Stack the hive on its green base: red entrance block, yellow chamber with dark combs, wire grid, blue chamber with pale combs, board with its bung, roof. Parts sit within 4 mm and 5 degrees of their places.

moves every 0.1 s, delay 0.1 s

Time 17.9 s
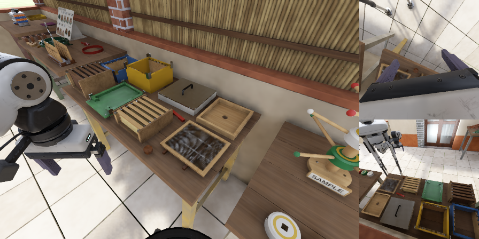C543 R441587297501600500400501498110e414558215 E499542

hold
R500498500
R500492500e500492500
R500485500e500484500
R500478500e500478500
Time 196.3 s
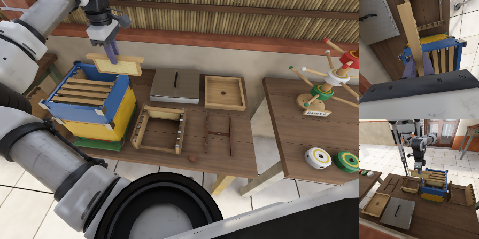C555 R434588376500600500487500401019e417552290 E485554

R444500513
R450502512
R458505510
R474508507
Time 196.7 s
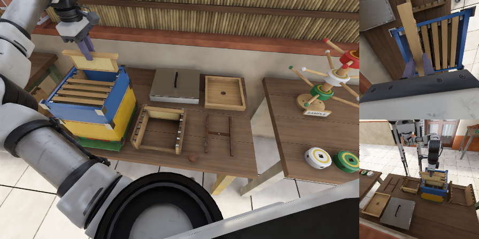C555 R412589381501600500487500401019e419553294 E485554

R489510503
hold
hold
hold
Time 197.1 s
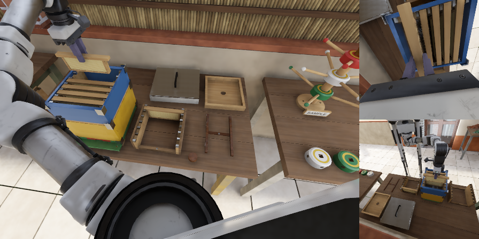C555 R407592382500600500487500401019e419554294 E485554

hold
hold
R500507500
R500516500501500501500
R499530501501500502500
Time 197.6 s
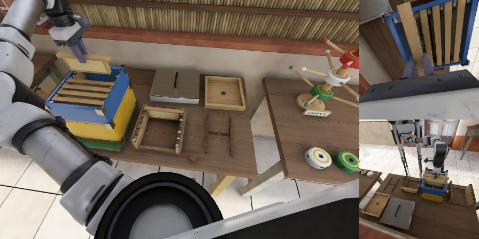C555 R408595382499600500487500401019e418556294 E485554

R499539500500500503500
R499538500500500503500
R500529500501500503500
R500519500
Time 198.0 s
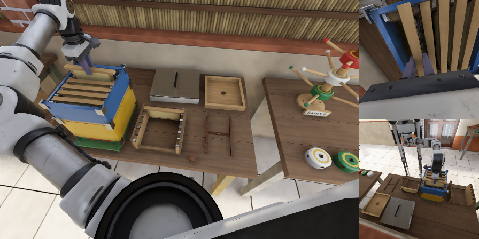C555 R407608382495600501487500401019e416561292 E485554

R500512500
R501509500
R502508500
R502506500499500498500
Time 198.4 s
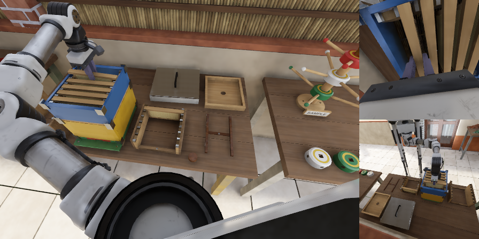C555 R408614382494600501487501401019e415564291 E485554

R501505500499500497500
R500507500500499496500
R500508500500499496500
hold
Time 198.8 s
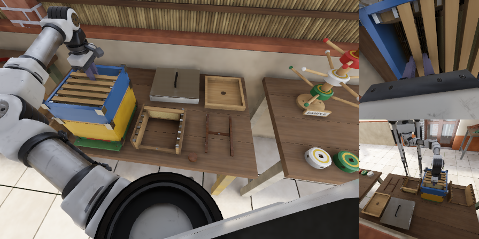C555 R408616382499600501487501401019e415566291 E485554

R500502501
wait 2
R500501501500500500510
R500501501500500500505
hold
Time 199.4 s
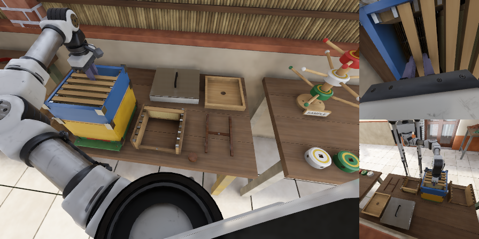C555 R408617382500600500487500401019e415567292 E485554

hold
R499501500
hold
hold
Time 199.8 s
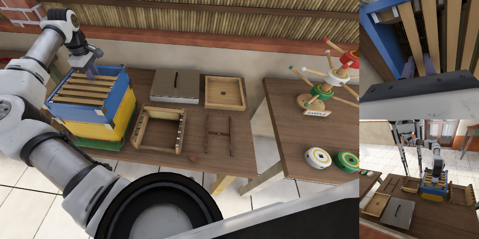C555 R408617382500600500487500401024e415567292 E485554

hold
R500496500
R500488500
R501475500
R502460500
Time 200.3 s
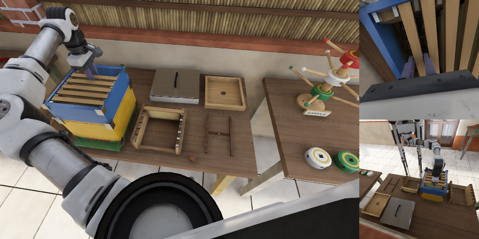C555 R408614382500600500487500401024e416564292 E485554

R511458498
R526469497
R542486496
R551498495
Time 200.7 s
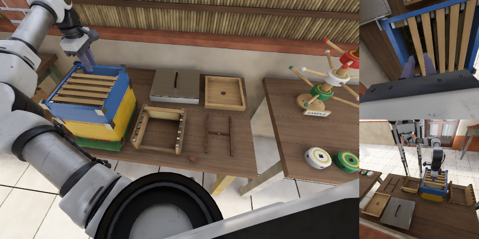C555 R415599381500600501487501401024e417558292 E485554

R556505494
R557508494
R555514495e501509505
R552523495
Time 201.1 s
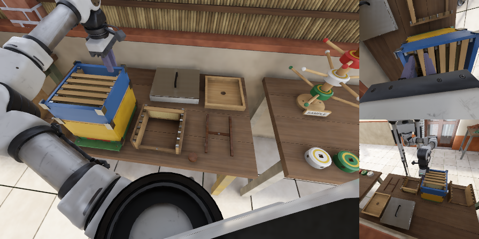C555 R438602379500600501487501401024e417559292 E485554

R547532496
R542540497
R537544497
R534547497
